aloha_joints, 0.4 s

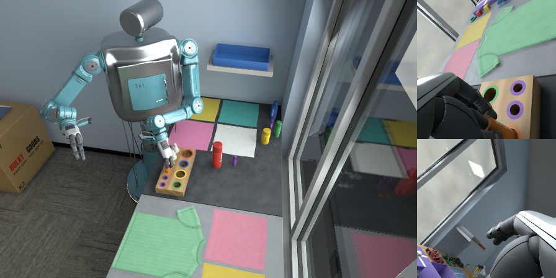R joints 14 50 2 122 26 -40 29, 558 -350 383, 74 7 -67, 66 6 74, 96, tips 15 -12 123, 21 106 124, 4 106 125. L joints 33 0 -58 93 -12 -95 67, 449 -10 97, -1 1 -100, -98 -22 0, 14, tips 15 -32 124, 21 -61 125, 4 -61 125. Torso joints 357. Base. Camera 1444 -196 1193, -68 28 -68, 36 93 2
[0.569, -0.004, -1.005, 1.617, -0.207, -1.661, 1.175, 0.15, 0.015, -0.032, 0.124, 0.021, -0.061, 0.125, 0.004, -0.061, 0.125, 0.249, 0.867, 0.040, 2.129, 0.450, -0.701, 0.500, 1.00, 0.015, -0.012, 0.123, 0.021, 0.106, 0.124, 0.004, 0.106, 0.125, 0.357, 0.000, 0.000, 0.000]

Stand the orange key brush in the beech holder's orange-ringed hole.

[0.559, -0.003, -1.009, 1.593, -0.214, -1.631, 1.184, 0.00, 0.016, -0.045, 0.120, 0.020, -0.053, 0.122, 0.005, -0.054, 0.122, 0.249, 0.867, 0.040, 2.129, 0.450, -0.701, 0.500, 1.00, 0.015, -0.012, 0.123, 0.021, 0.106, 0.124, 0.004, 0.106, 0.125, 0.357, 0.000, 0.000, 0.000]
